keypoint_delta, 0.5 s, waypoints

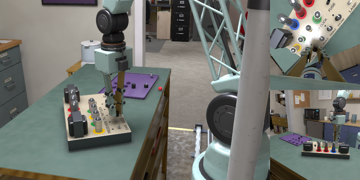R -78 493 1055, 0 100 0, 72 0 69, 21. Base. Camera 595, 0 37 93, 100 1 0

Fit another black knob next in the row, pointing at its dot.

R500511500515500515484500486 B500500500
